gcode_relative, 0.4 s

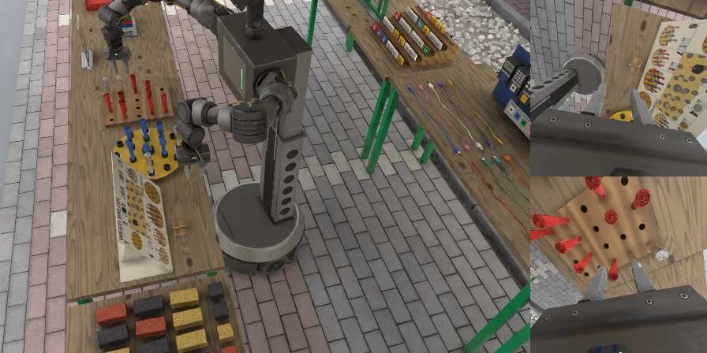R 490 -547 1002, 0 1 -100, 91 -42 -1, 42. L 420 320 1124, 0 0 -100, 98 -19 0, 42. Base. Camera 703 1362 2343, -31 -58 -75, -90 43 4

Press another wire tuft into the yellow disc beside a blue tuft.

T1 G91 G1 X10.6 Y-40.3 Z-32.9
T2 G91 G1 X0.0 Y-0.3 Z0.1
